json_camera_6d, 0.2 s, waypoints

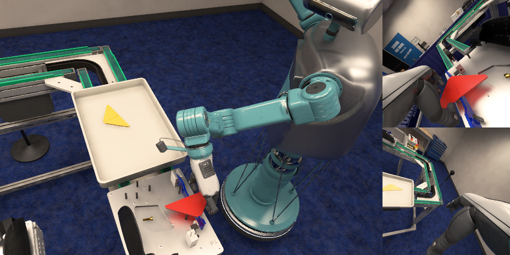R 53 -471 907, -12 67 73, -94 -31 13, 96, tips 15 -12 123, 21 106 124, 4 106 125. L 26 195 726, -10 71 70, -50 -64 58, 31, tips 16 -15 108, 16 -79 108, 7 -44 74. Camera 1644, 12 -67 -73
{"right": {"position": [0.053, -0.471, 0.907], "rotation": [-0.316, 0.671, -0.671, -0.942, -0.309, 0.134], "gripper": 0.096, "thumb": [0.015, -0.012, 0.123], "index": [0.021, 0.106, 0.124], "middle": [0.004, 0.106, 0.125]}, "left": {"position": [0.026, 0.195, 0.726], "rotation": [-0.858, 0.299, -0.418, -0.505, -0.642, 0.577], "gripper": 0.031, "thumb": [0.016, -0.015, 0.108], "index": [0.016, -0.079, 0.108], "middle": [0.007, -0.044, 0.074]}}

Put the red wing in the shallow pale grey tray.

{"right": {"position": [0.053, -0.471, 0.907], "rotation": [-0.316, 0.671, -0.671, -0.941, -0.310, 0.133], "gripper": 0.096, "thumb": [0.015, -0.012, 0.123], "index": [0.021, 0.106, 0.124], "middle": [0.004, 0.106, 0.125]}, "left": {"position": [0.025, 0.198, 0.729], "rotation": [-0.861, 0.292, -0.416, -0.499, -0.645, 0.579], "gripper": 0.032, "thumb": [0.016, -0.014, 0.108], "index": [0.016, -0.079, 0.108], "middle": [0.007, -0.044, 0.074]}}
